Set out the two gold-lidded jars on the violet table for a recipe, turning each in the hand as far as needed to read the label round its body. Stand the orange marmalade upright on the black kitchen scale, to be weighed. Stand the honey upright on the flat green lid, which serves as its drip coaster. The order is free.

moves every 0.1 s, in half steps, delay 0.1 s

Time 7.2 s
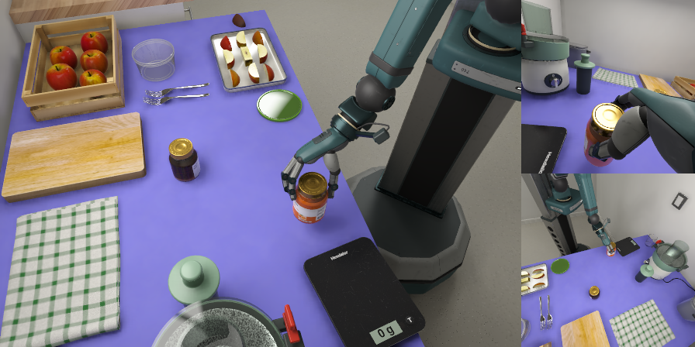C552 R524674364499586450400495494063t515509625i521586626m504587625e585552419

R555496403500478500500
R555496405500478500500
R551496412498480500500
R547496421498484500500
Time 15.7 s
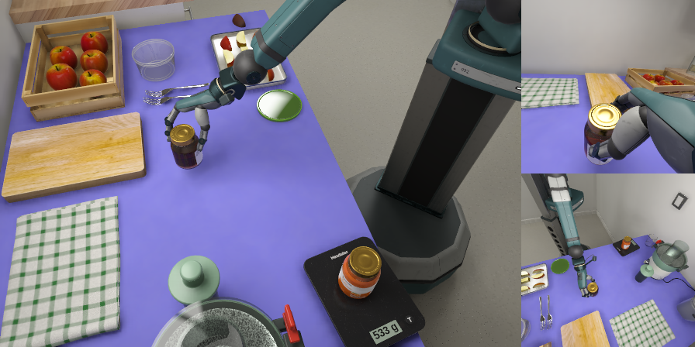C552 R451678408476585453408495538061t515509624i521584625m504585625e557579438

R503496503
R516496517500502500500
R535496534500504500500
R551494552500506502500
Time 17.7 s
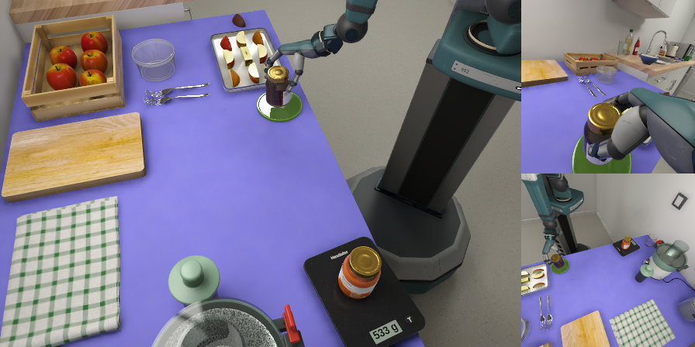C552 R510681466460584465428495569060t516509624i521584625m504584625e573554464

R503520503
R502510500
R502502500
hold
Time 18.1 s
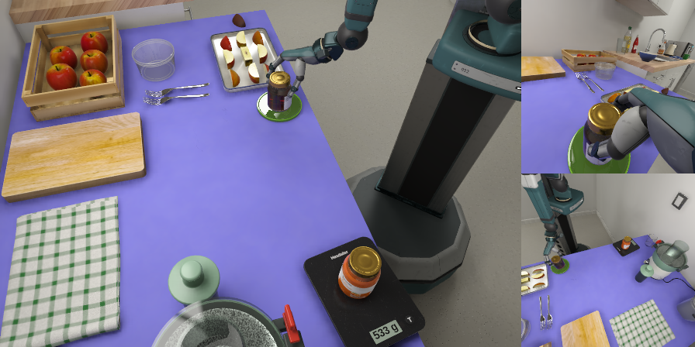C552 R511686467459584465429494570061t517509624i522584625m504584625e570558465

hold
Rt501526496i499482498m500490498
Rt500509500i499494500m500497500
Rt500499500i500501500m500501500
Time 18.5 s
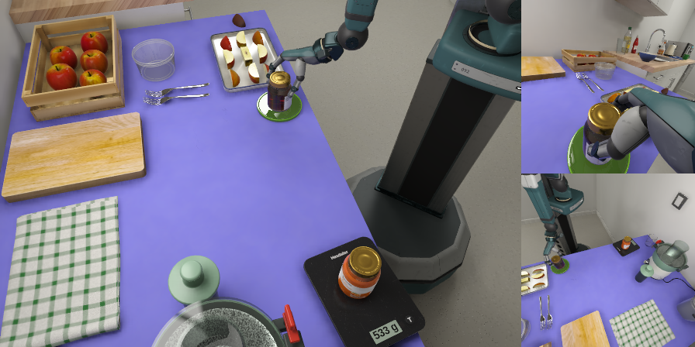C552 R511686467459584465429494570061t517508624i522584625m504584625e570558465

Rt500497500i500503500m500503500
Rt500496500i500505500m500505500
R500498500t499484499i500517500m500517500
R503482503t499480498i500518499m500520500
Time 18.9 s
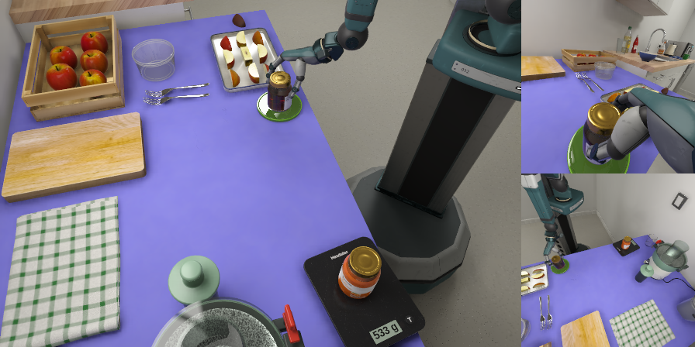C552 R511686467459584465429494570069t517504624i522588626m504588626e570558465

R511462507500502500500t499485498i499512499
R516446510500504500500t499494499i499505499
R519436513500504500500
R519432515500504500500
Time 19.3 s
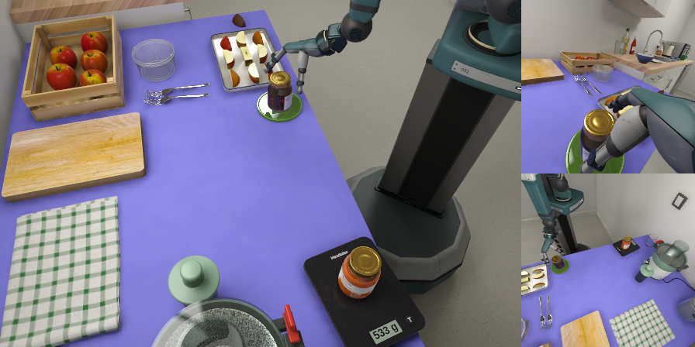C552 R512678469459584466430494571096t516486623i521605625m504606626e576552465

R519432515500504500500t500501501
R517438513500504500500
R516448510500504498500
R512460509
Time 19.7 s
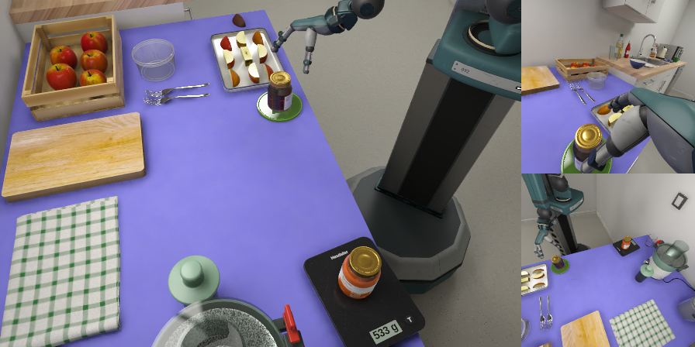C552 R517664472457584467432494573096t515488623i521604625m504607626e590540463

R509470506500502500500
R503484503
R500494502
hold
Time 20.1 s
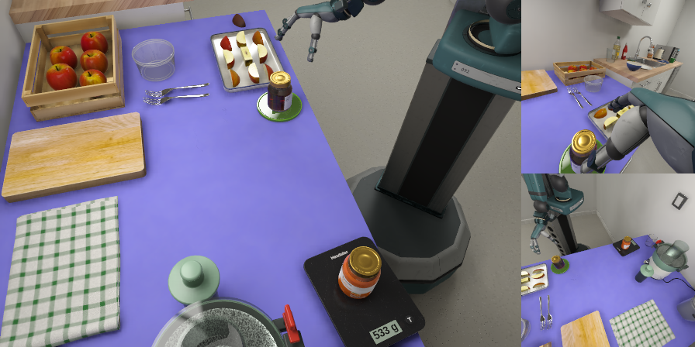C552 R519657473457584468433494574096t515488623i521604625m504607625e598536462

hold
hold
hold
hold
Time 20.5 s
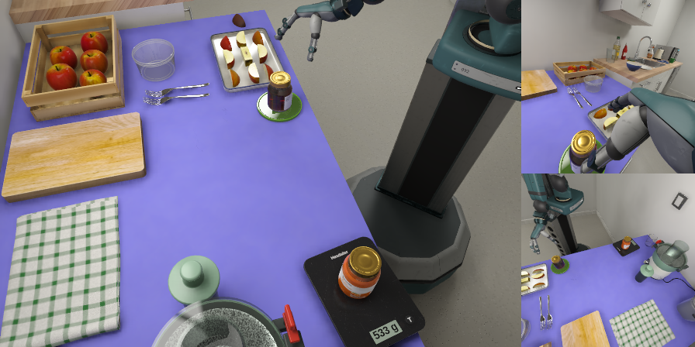C552 R519657473457584468433494574096t515488623i521604625m504607625e598536462

hold
hold
hold
hold
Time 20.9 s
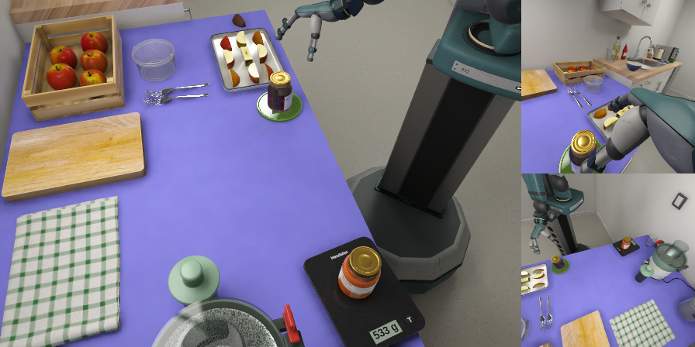C552 R519657473457584468433494574096t515488623i521604625m504607625e598536462

hold
hold
hold
hold
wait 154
done
